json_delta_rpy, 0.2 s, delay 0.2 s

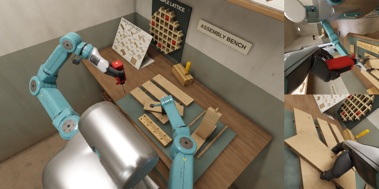R 584 174 53, 0 0 -100, 85 53 0, 73, tips 15 2 125, 24 90 125, 7 90 125. L 358 309 452, 76 -21 -61, 27 96 0, 36, tips 17 -21 124, 23 -72 126, 7 -72 125. Base. Camera 22 -173 959, 46 45 -77, 70 -72 0

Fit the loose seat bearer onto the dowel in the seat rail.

{"right": {"position": {"x": 0.2, "y": 0.1, "z": 10.4}, "grip": 0.61}, "left": {"grip": 0.21}}
